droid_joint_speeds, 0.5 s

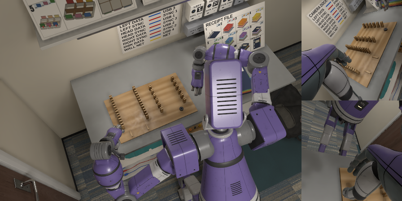R joints 127 32 -103 88 -49 87 77, 445 -86 115, 0 0 -100, -90 44 0, 36, tips 14 21 124, 23 72 126, 6 72 125, -10 40 66. L joints 6 55 85 126 108 -115 -14, 240 420 255, 0 0 -100, -86 51 0, 96, tips 15 12 123, 21 -106 124, 4 -106 125, -13 -107 122. Torso joints 357. Base. Camera -198 367 1432, 45 -12 -89, -32 -95 -4

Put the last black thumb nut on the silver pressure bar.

[-0.11, -0.65, 0.05, -0.17, -0.11, 0.16, -0.28, 0.62, 0.000, 0.000, 0.000, 0.000, 0.000, 0.000, 0.000, 0.000, 0.000, 0.000, 0.000, 0.000, 0.00, 0.00, 0.00, 0.01, 0.00, 0.00, 0.01, 0.00, 0.000, 0.000, 0.000, 0.000, 0.000, 0.000, 0.000, 0.000, 0.000, 0.000, 0.000, 0.000, 0.000, 0.000, 0.000, 0.000]
